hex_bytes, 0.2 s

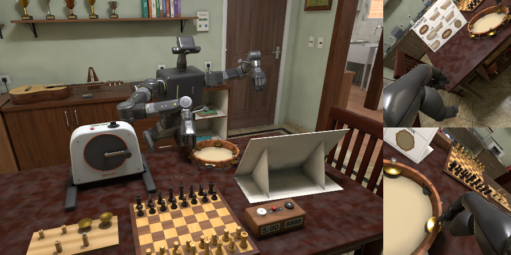R -9 609 1205, 0 100 -1, 12 -1 -99, 0, tips 15 43 124, 25 49 125, 6 49 124, -10 42 58, -22 41 52. L 404 440 1682, 0 100 -1, -11 1 99, 52, tips 15 -14 124, 21 -80 126, 4 -80 125, -13 -81 122, -28 -83 109. Base. Camera 1450, -1 38 92, 100 2 0

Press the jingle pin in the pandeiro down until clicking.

80880783A800800800FF580581D7F68008008008008008008017FE8137FF7FD8178017F980180080080075F800800800800800800800800800800800800800800800800800800
